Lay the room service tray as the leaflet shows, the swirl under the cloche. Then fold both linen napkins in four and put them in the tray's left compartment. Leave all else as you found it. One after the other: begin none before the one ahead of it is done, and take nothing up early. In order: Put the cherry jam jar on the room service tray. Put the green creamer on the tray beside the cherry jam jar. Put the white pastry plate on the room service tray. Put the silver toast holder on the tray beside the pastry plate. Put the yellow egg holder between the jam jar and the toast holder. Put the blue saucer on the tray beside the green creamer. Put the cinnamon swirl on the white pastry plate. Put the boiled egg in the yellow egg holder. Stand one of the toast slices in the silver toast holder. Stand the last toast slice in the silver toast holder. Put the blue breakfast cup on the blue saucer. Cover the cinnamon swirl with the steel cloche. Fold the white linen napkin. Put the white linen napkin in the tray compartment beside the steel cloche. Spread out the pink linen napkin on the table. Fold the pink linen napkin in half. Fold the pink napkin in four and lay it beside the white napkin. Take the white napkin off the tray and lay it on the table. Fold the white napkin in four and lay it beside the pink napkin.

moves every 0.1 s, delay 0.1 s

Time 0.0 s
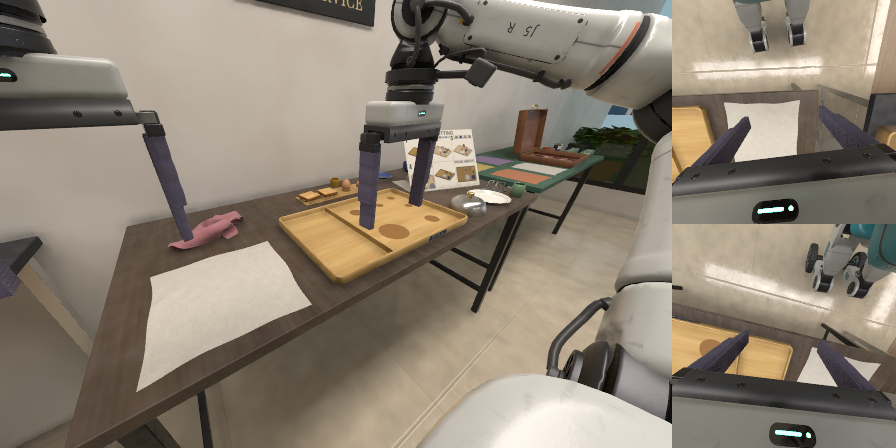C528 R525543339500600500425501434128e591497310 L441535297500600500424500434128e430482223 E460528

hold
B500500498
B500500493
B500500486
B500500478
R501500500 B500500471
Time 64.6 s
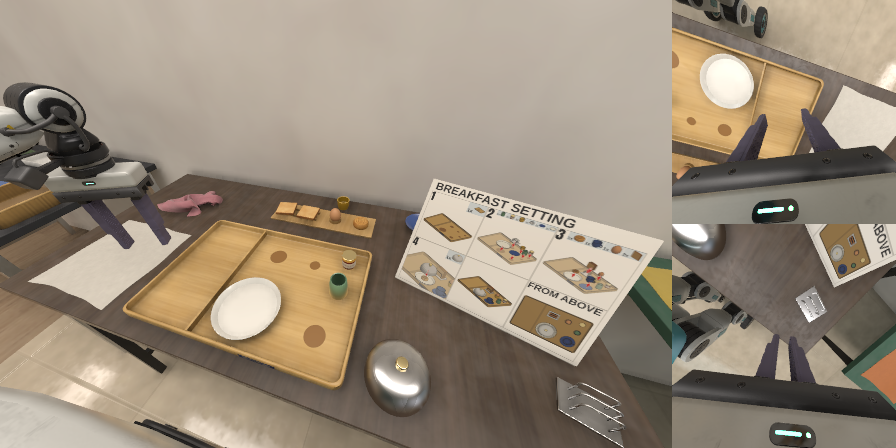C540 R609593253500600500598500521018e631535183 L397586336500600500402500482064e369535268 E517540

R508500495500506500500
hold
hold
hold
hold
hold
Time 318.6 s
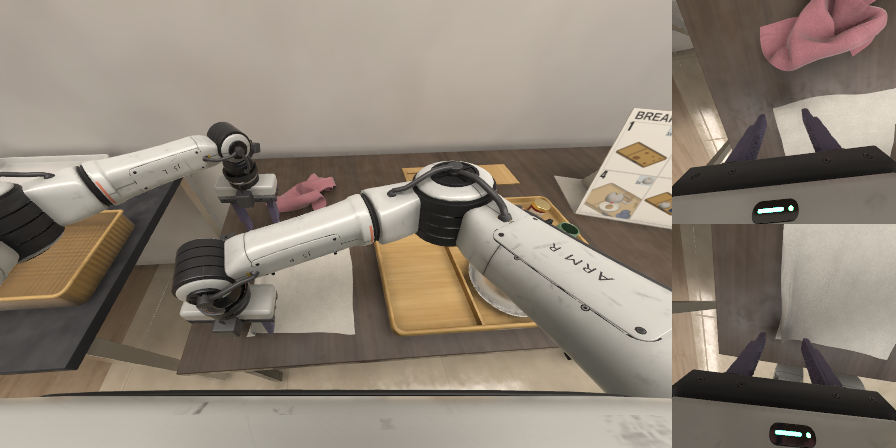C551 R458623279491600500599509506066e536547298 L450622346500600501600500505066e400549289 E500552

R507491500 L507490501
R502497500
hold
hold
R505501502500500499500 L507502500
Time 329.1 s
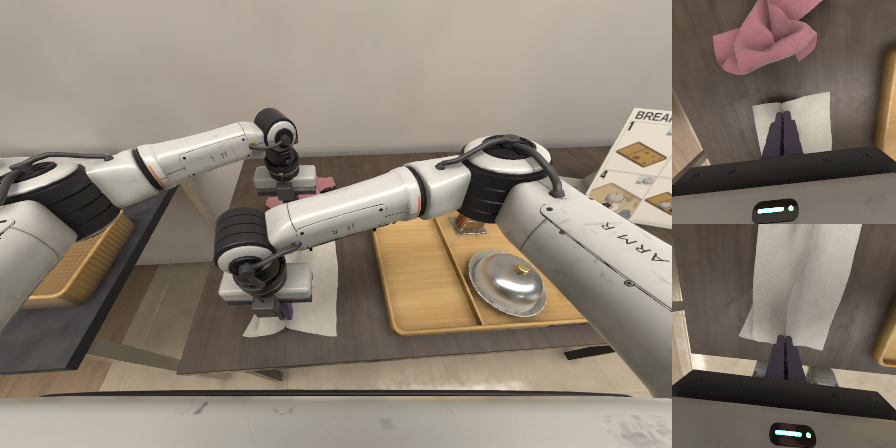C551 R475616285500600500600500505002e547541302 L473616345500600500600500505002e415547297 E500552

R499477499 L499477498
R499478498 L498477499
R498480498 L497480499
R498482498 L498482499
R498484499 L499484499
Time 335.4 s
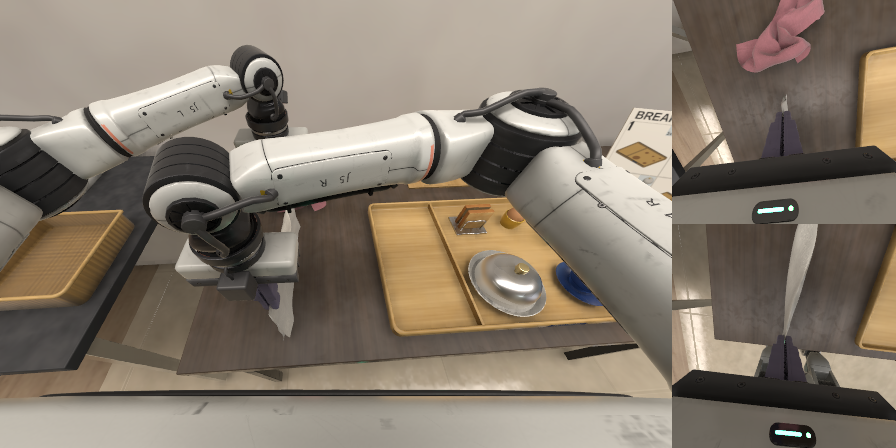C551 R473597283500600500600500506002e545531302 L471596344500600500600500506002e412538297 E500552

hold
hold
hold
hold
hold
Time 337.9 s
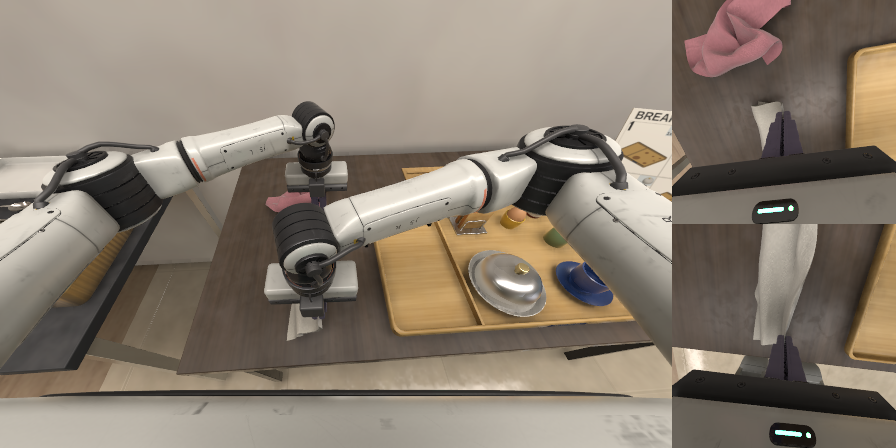C551 R494618285500600500600500506002e566542303 L491618345500600500600500506002e432548300 E500552

R516515501 L517515501
R516515500 L516515501
R516514501 L515514501
R515513501 L515513501
R513512501 L514512500
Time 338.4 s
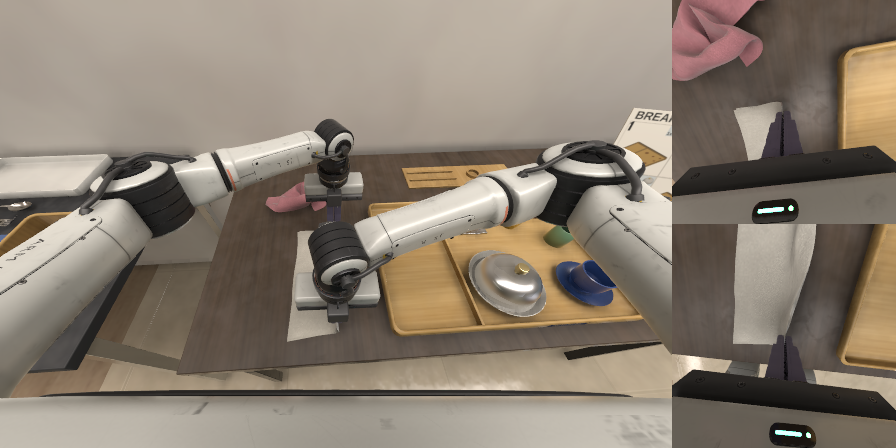C551 R502626285500600500600500506002e575545302 L500626346500600500600500506002e442552300 E500552

R511511501 L511511500
R510509500 L509509501
R508507500 L508507501
R506505501 L506506500
R503503501 L504503500
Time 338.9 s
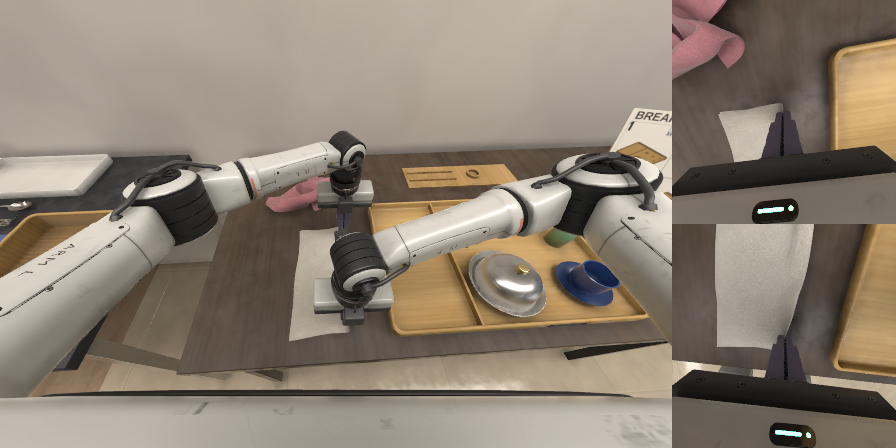C551 R508631285500600500600500506002e580547300 L505631346500600500600500506002e448554299 E500552

R501501500 L501501500
hold
hold
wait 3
R500500500500500500540 L500500500500500500540
R500500500500500500540 L500500500500500500540
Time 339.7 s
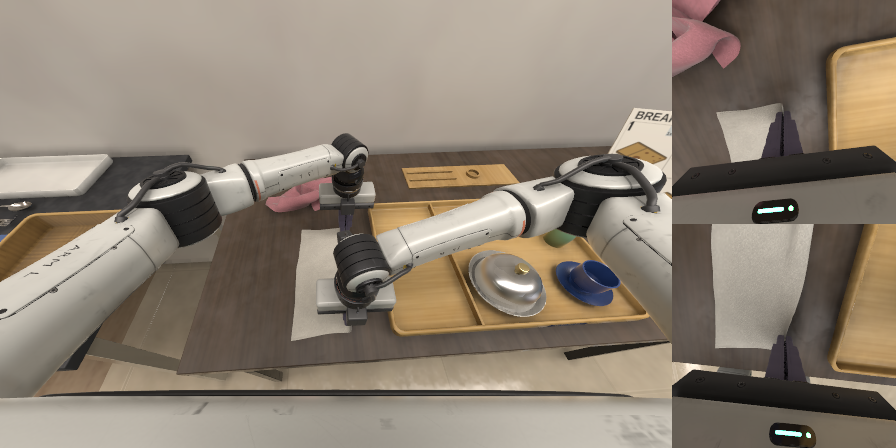C551 R508631285500600500600500506002e580547300 L506631346500600500600500506002e448554299 E500552

R500500500500500500540 L500500500500500500540
R500500500500500500540 L500500500500500500540
R500500500500500500540 L500500500500500500524
R500500500500500500540
R500500500500500500540
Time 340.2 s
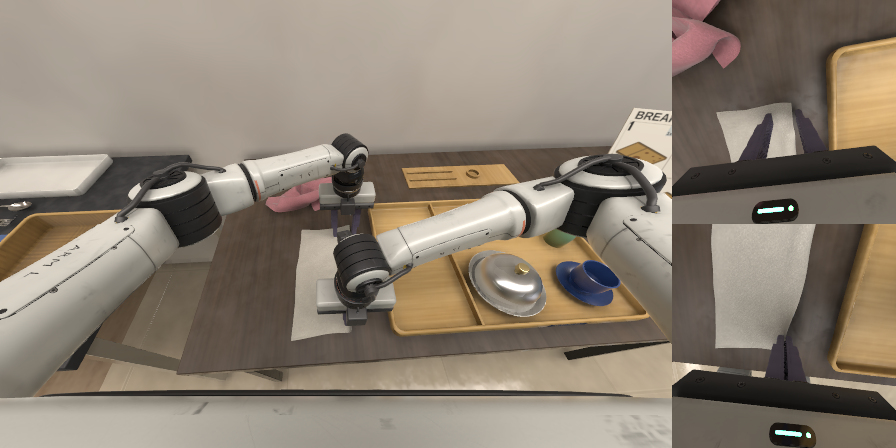C551 R508631285500600500600500506004e580547300 L506631346500600500600500506042e448554299 E500552

R500500500500500500540
R500500500500500500526
hold
hold
hold
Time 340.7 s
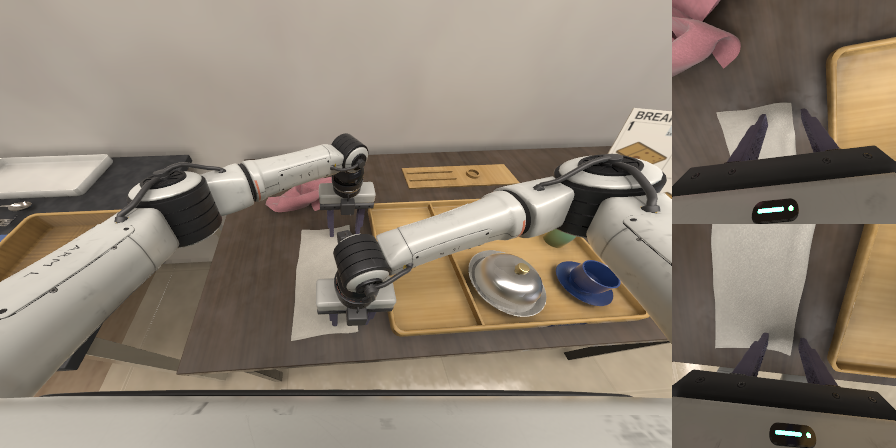C551 R508631285500600500600500506062e580547300 L506631346500600500600500506062e448554299 E500552

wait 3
R502499500 L502499500
R504498500 L504498500
R505496501 L506495501
R505493501 L506493501
R505488500 L505489500
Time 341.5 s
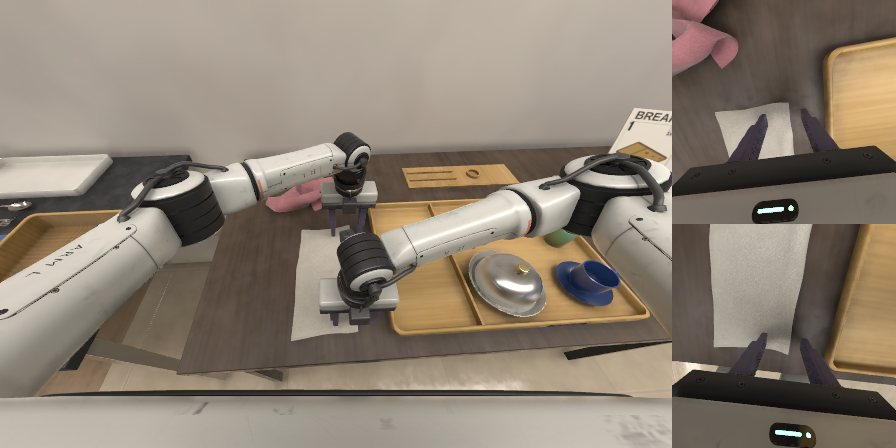C551 R510630286500600500600500506062e582546300 L508630346500600500600500506062e450553299 E500552

R504484500 L503484500
R502480500 L502479500
R501479499 L500479500
R500487500 L500486500
R500495500 L500495500
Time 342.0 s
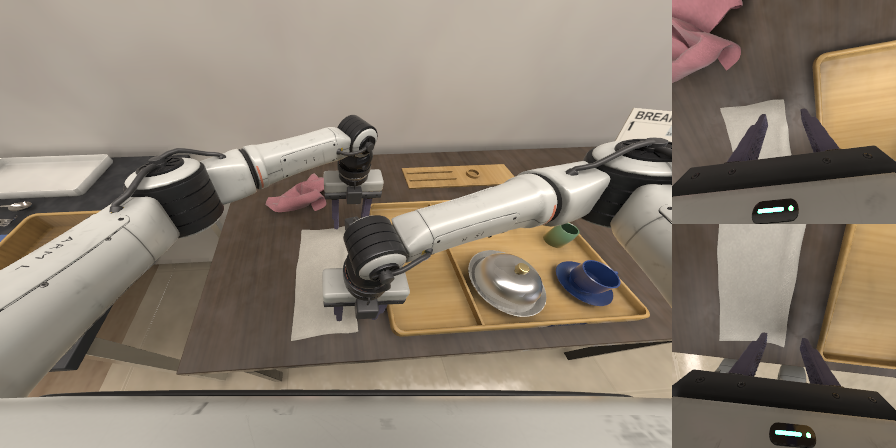C551 R512621286499600501600500506062e584541300 L509620346500600500600500506062e449548301 E500552

hold
hold
R499501502500504500504 L496500498499497500504
R499500504500508500500 L493500496499493499500
R500500505499511501500 L490500494500489499500
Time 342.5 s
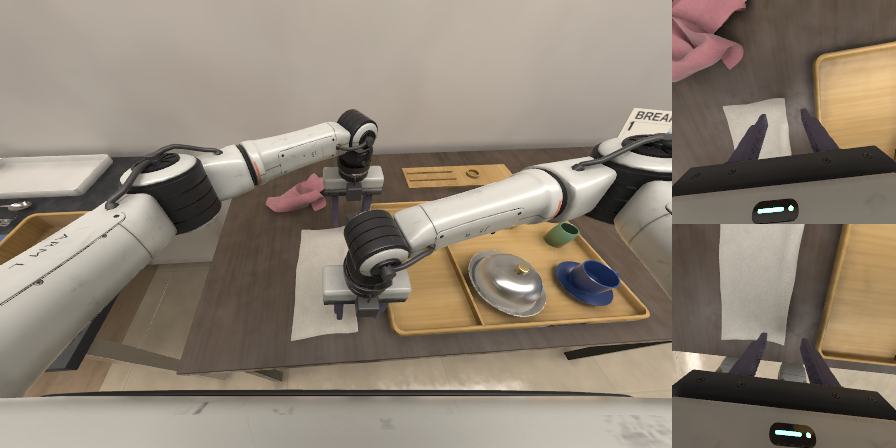C551 R511620286500600501600500502062e584541300 L508620346500600499600500509062e447549301 E500552

R500500506499513501500 L488500493500487499500
R499499507499515501500 L487500492499486499500
R499499508500516501500 L486500492499485499500
R500499508500516501500 L485499491499484500500
R500500508499516501500e503499499 L485499491499484500500
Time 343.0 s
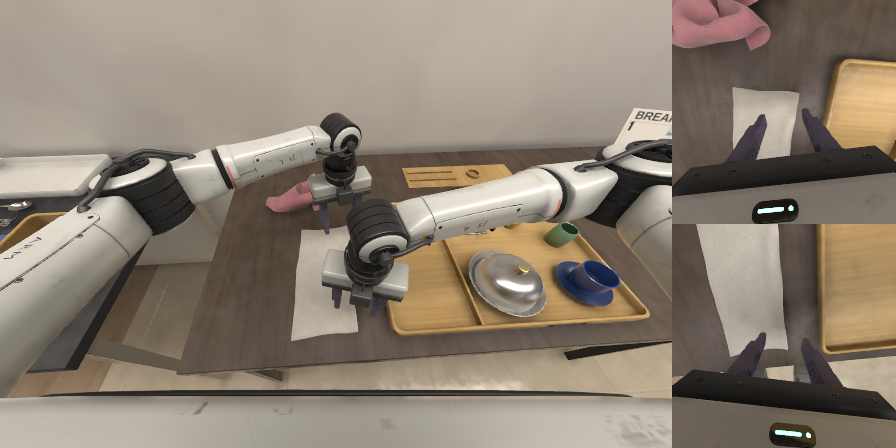C551 R511620290498600500597502475066e587543299 L501620342502600500594498535066e436550300 E500552

R500500508499516500500 L486500491499485499500
R499499508499516500500 L486500491499485499500
R499499507499516501500 L486499491499484499500
R500499507500516501500 L486499492499484499500
R500499507500515501500 L486500492499485499500
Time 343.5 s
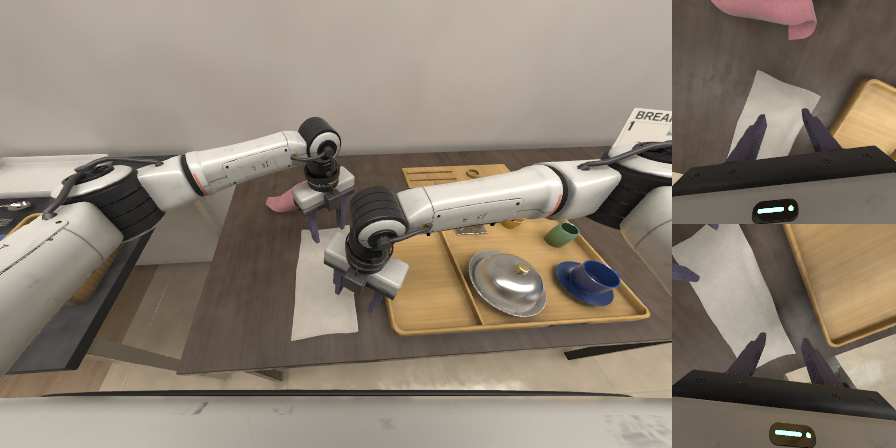C551 R511619295496600499583503444066e588543299 L492619336504600500577497564066e424552298 E500552

R499499508499515501500 L485500491499485499500
R499500508499516501500 L485500491499485499500
R499500508500516501500 L486499492499485500500
R500499508500516501500 L486499492499484500500
R500499508499516501500 L486500491499484499500
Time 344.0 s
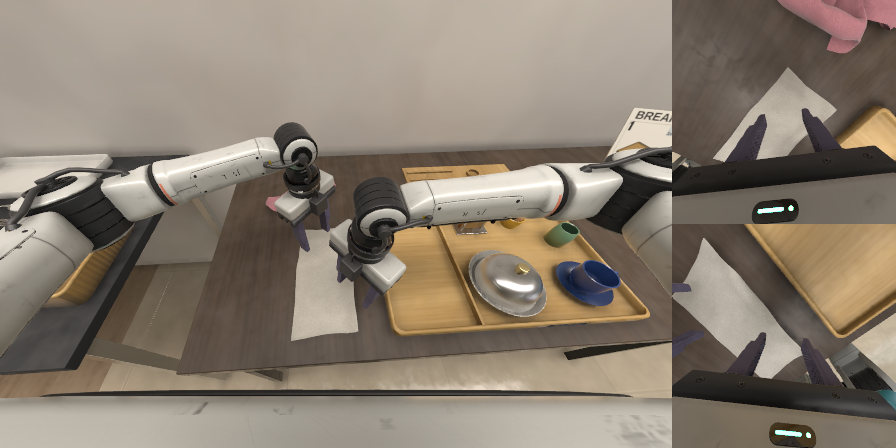C551 R510619298494600499564503424066e589544298 L485619332506600500558496582066e415554295 E500552

R499501509499516500500 L486501490499485499500
R499502511500516500500 L488501489499485500500
R499504513500516499500 L492503487499484501500
R499506516500516498500 L495505484499484502500
R498507517500515498500 L497507482499485502500
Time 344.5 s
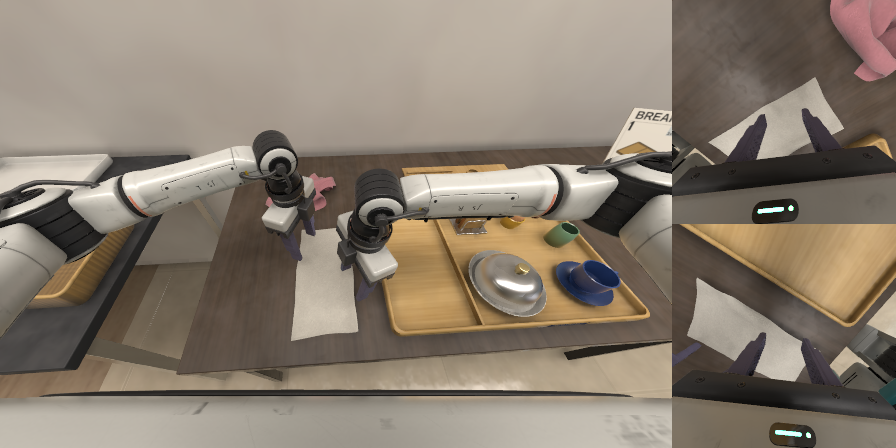C551 R510620305495600500538502407066e587546298 L479620326506600501530497595066e408556291 E500552

R499507517500515498500e491500503 L498507481499486502500
R499506515500514498500 L499507482499487502500
R499506514500513498500 L500507484499488502500
R499507512500511498500 L500506487499490502500
R499507510500509499500 L500506488499491502500
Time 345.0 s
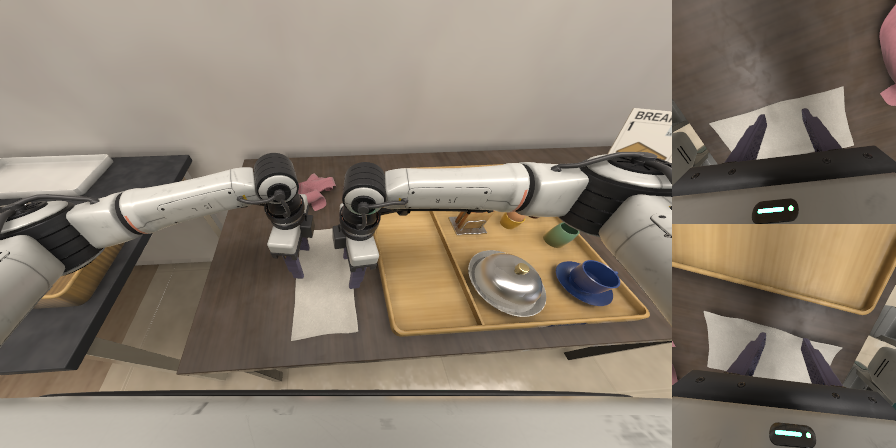C551 R509624313499600500512500401066e583547300 L479624316502600501505499600066e407560290 E500552

R500509507500506499500 L500509492499494501500
R500510504500504499500 L500511495499497501500
R500507502 L500507498
hold
hold
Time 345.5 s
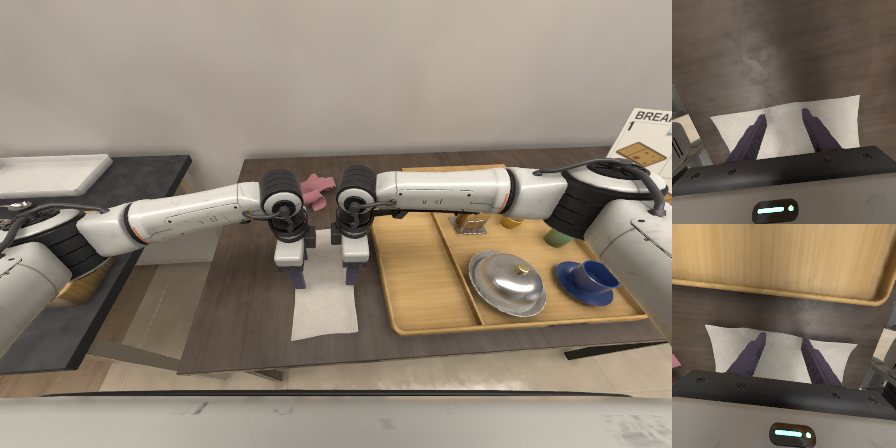C551 R509628316500600500503500400066e581549300 L479627313500600500497500600066e407562289 E500552

R500500500
L499501500
R499503500 L498503500
R499506500 L497506500501499500500
R499507500500500501500 L497507500
R499506500 L497507500
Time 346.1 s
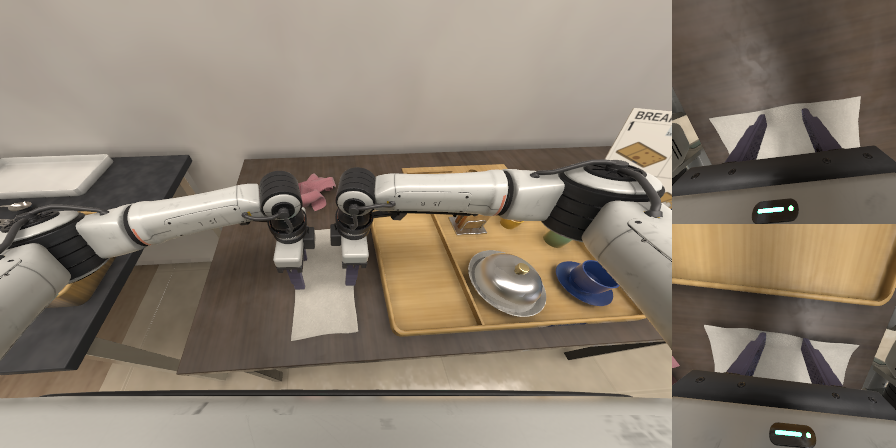C551 R509630316500600500503500400066e581550300 L478630313500600500497500600066e407563288 E500552

R500505500 L498506500
R500505500 L498505500
hold
hold
L500500500
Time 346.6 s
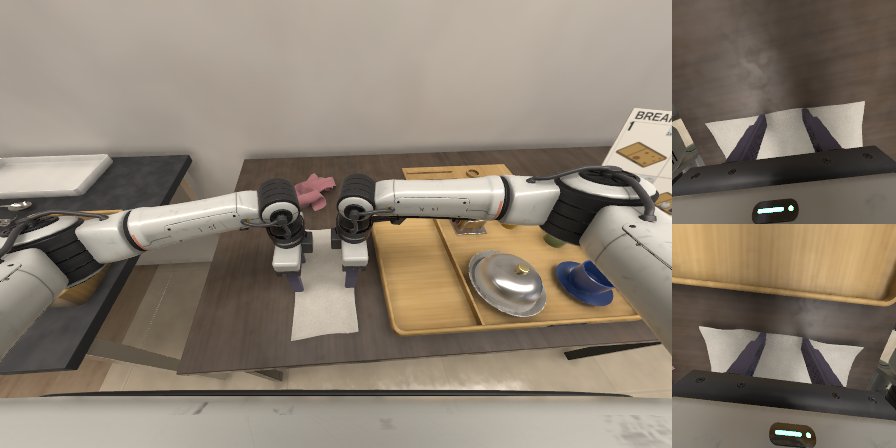C551 R509632316499600500503500400066e581551299 L477632313500600501497499600066e406563287 E500552

hold
L500501500
R500503500 L500503500
R500506500 L500505500
R500507500 L500506500
R500506500 L500506500
R500506500 L500507500
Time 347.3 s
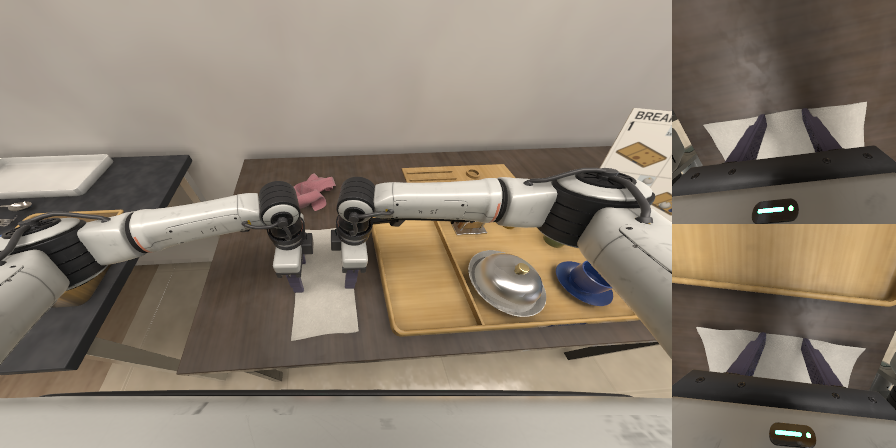C551 R509634316499600500503500400066e581552299 L477633313500600501497499600066e406564287 E500552

L500506500
hold
L500505500
R500505500
L500504500
hold
hold
hold
L500505500
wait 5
R500505500500500500490 L500504500
R500505500500500500490
R500505500500500500490 L500505500
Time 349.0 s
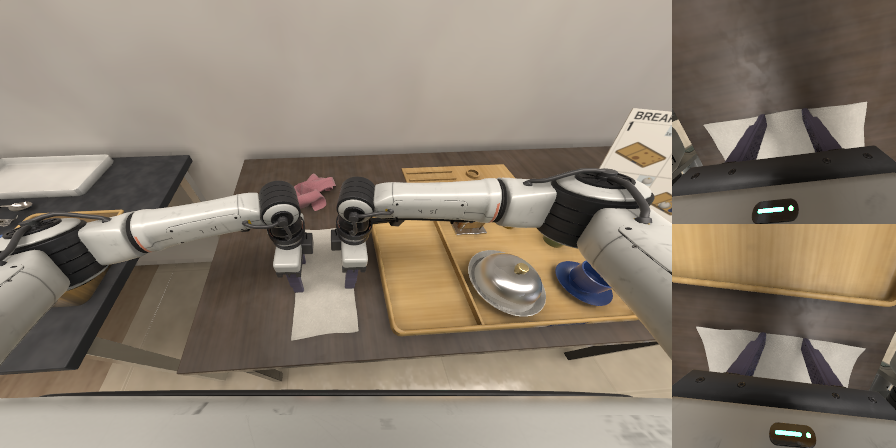C551 R509634316499600500504500400066e581552299 L477633313500600500497500600066e406564287 E500552

hold
R500505500500500500490
R500505500500500499490
R500505500500500499490
R501506500500500500490
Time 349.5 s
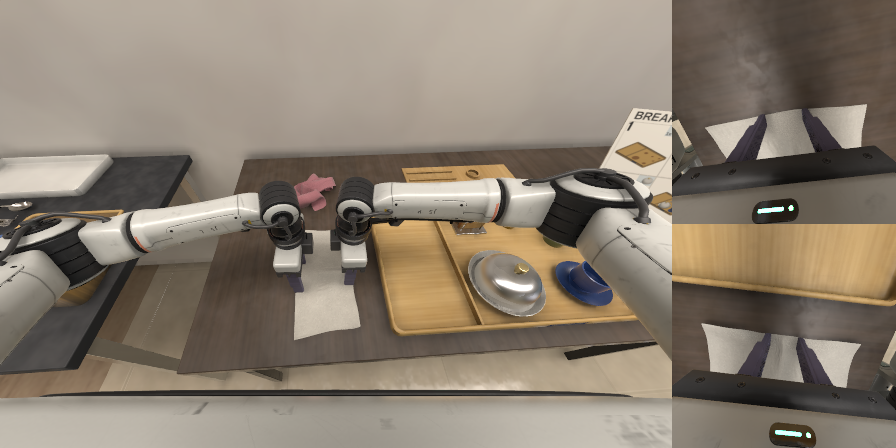C551 R508634316500600500504500400048e580552300 L477633313500600500497500600066e406564287 E500552

R501506500500500500490
R501505500500501500490
R501505500500501499490
R501506500500500499490
R501506500500500500490
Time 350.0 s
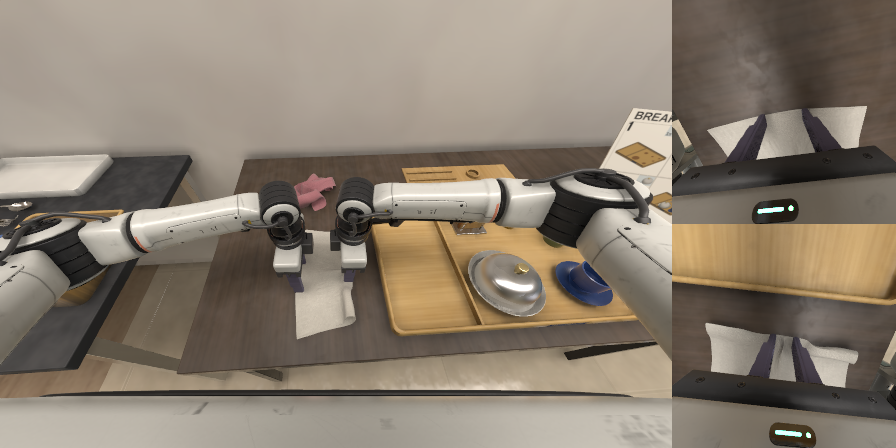C551 R508634316499600500504500400022e580552300 L477633313500600500497500600066e406564287 E500552

R502506500500500500490
R502506500499500499490
R502506500499500499493
R502506500500500499493
R502506499500500500494
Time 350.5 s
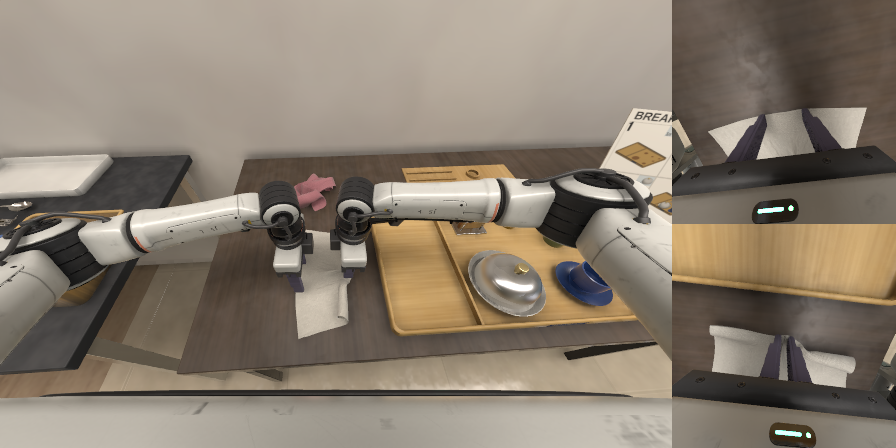C551 R508634316499600501504501400011e580552299 L477633313501600500497500600066e406564287 E500552

R502506499499500499494
R502506499499501499495
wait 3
R502506500
hold
hold
L499505500500499500490
L499505500500499500490
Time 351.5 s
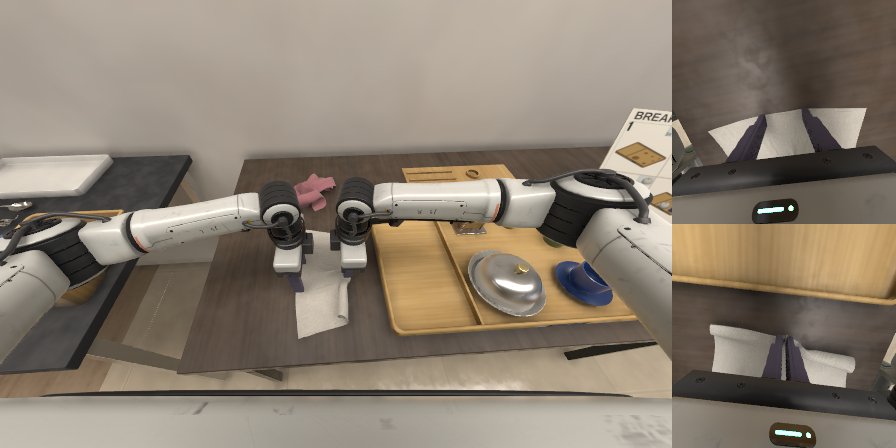C551 R508634316499600500504500400007e580552299 L477633313501600500497500600066e406564287 E500552

L499505500500500500490
hold
L499505500500500501490
L499505500500500501490
L499505500500500501490
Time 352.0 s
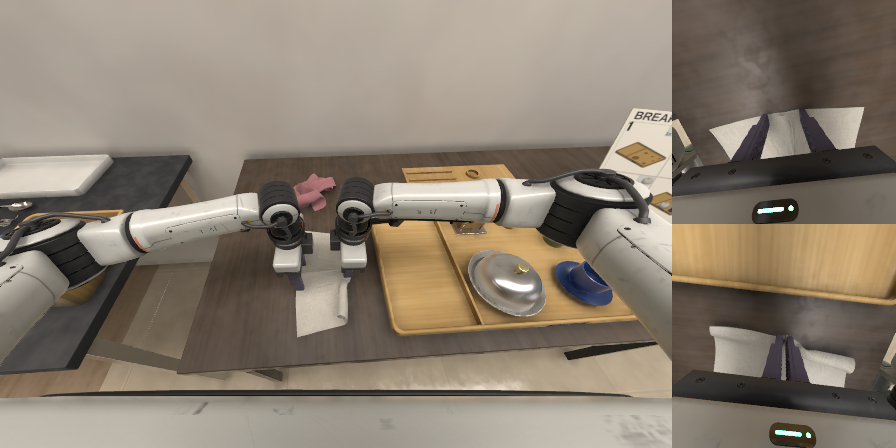C551 R508634316499600500504500400007e580552300 L477633313501600500497500600057e406564287 E500552

hold
L499505500500500500490
L499505500500500500490
L498505500500499500490
L498505500500499501490
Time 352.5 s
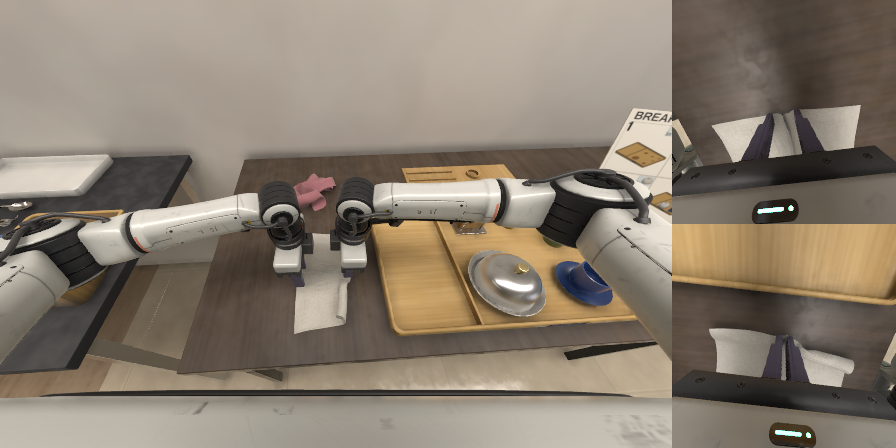C551 R508634316499600500504500400007e580552300 L477633313501600500497500600038e406564287 E500552

L499506500500500501490
L499505501500500501490
L499505501500500500490
L499505500500500500490
L498505500500500501490
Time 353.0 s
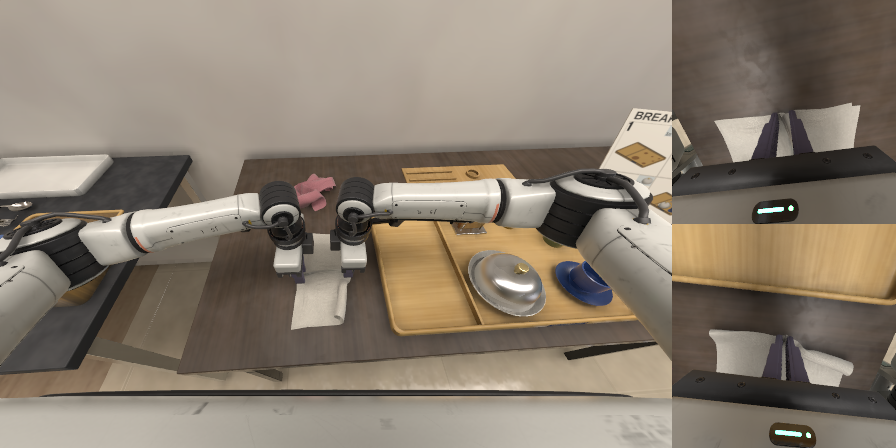C551 R508634316499600500504500400007e580552300 L477633313501600501496500600019e406564287 E500552

L498505500500500501491
L499505500500500501495
L499505500500500500495
L499505500
hold
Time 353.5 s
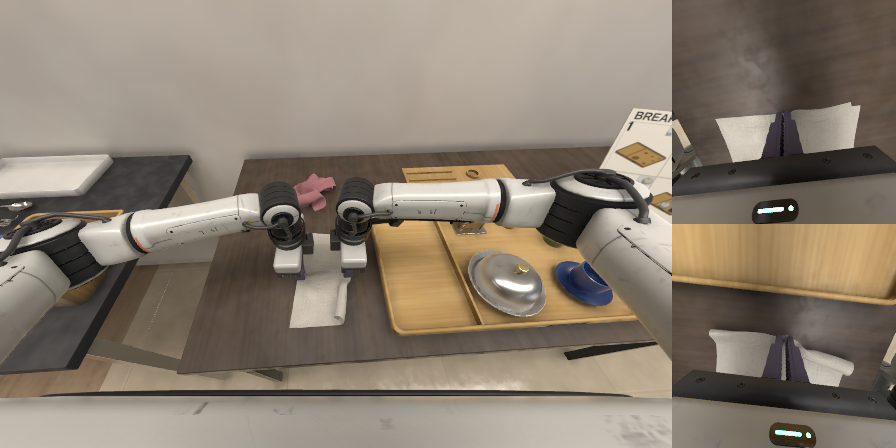C551 R508634316499600500504500400007e580552299 L477633313501600501497499600003e406564287 E500552

hold
hold
hold
hold
hold
hold
hold
hold
hold
hold
hold
L499504500
hold
L499505500
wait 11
L499504500
hold
L499505500
hold
hold
hold
hold
hold
hold
R502506500500500499540 L499504500499500501540
R502506500500500499540 L499504500499500501540
R502505500499500500540 L499504500500500500540
R502505500499500500540 L499503500500500500540
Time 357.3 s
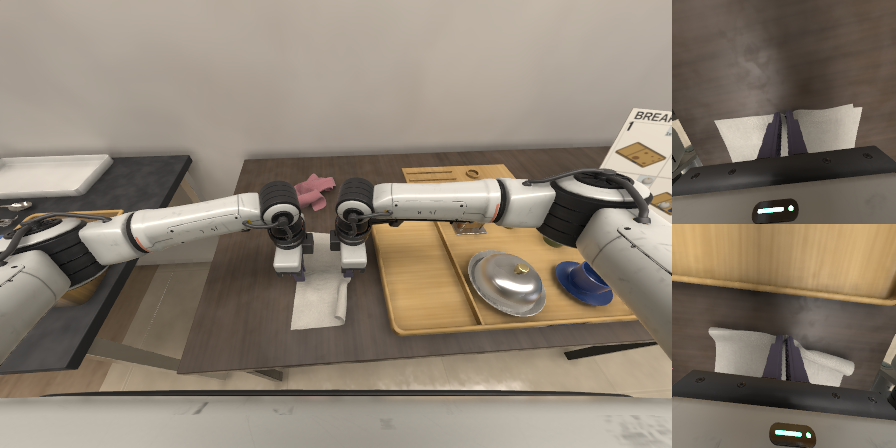C551 R508634316499600500504500400026e580552299 L477633313501600501497499600032e406564287 E500552

R501504499499500499540 L499503499499500501540
R501504498500500499528 L499503499500500501532
hold
hold
hold
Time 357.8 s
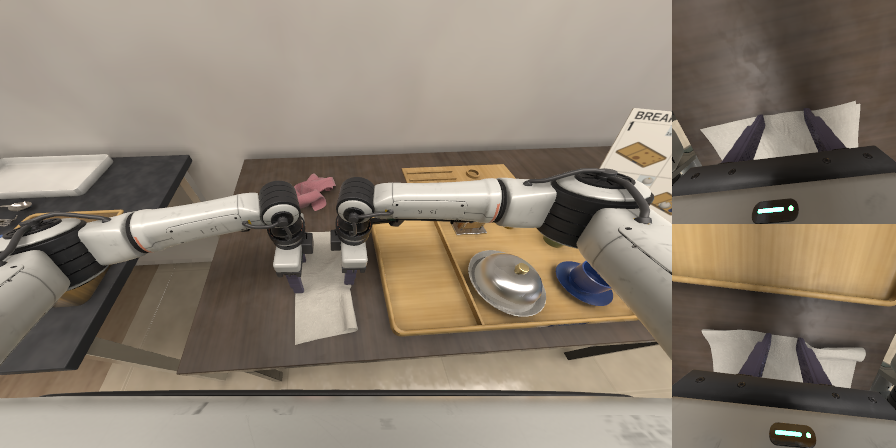C551 R508634316499600500504500400065e580552299 L477633313500600501497499600074e406564287 E500552

L499504499
R501505499
R501506499
L499505499
R501505499
hold
L499504499
hold
R501504499
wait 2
R501500499 L499500499
R501497499 L499497499
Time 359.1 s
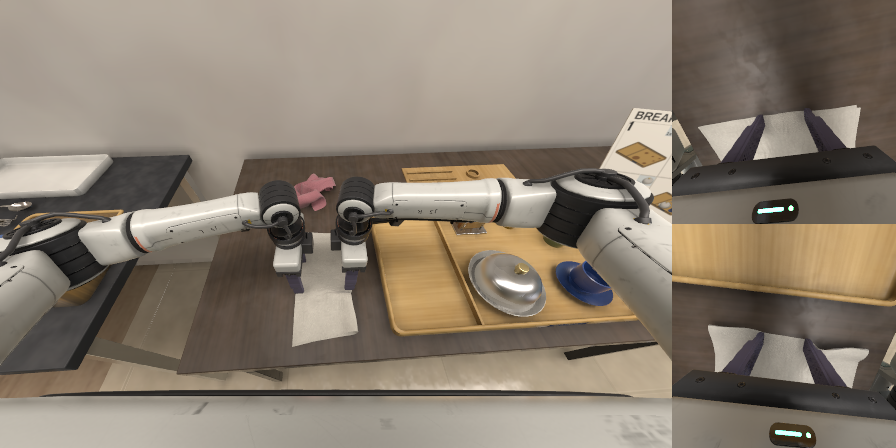C551 R509634316499600500504500400073e580552299 L477633313500600500497500600074e406564287 E500552

R500493500 L500493500
R500491500 L500491500
R500493500 L500493500
R500495500 L500495500
R500497500 L500497500
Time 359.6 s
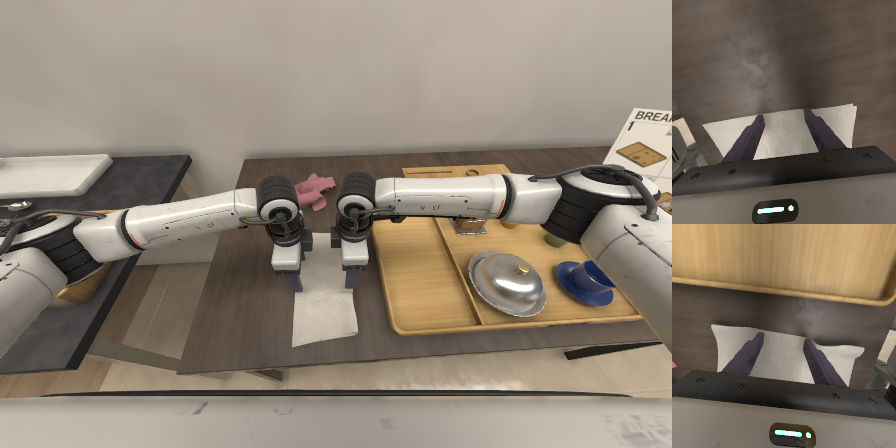C551 R509630316500600500504500400074e581550299 L477630313500600501497499600074e406563288 E500552

hold
hold
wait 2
R499500499500500500540 L501500498500500500540
R499499497500500500540 L502499497499499500540
R499498496500500500540 L503499496499499500540
